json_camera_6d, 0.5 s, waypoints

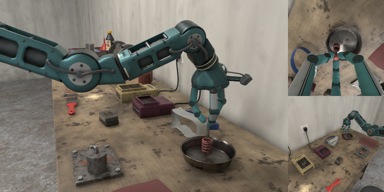R 181 63 708, 6 95 31, -86 21 -46, 12, tips 0 -14 152, 12 7 152, -12 7 152. Camera 393, -1 -95 -30
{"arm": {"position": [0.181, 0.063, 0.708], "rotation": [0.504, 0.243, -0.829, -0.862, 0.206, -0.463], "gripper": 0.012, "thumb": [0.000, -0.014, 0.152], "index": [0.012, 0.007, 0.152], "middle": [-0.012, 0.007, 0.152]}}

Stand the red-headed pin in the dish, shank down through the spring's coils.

{"arm": {"position": [0.180, 0.086, 0.716], "rotation": [0.504, 0.243, -0.829, -0.862, 0.206, -0.463], "gripper": 0.000, "thumb": [0.000, -0.009, 0.150], "index": [0.006, 0.003, 0.149], "middle": [-0.005, 0.002, 0.149]}}
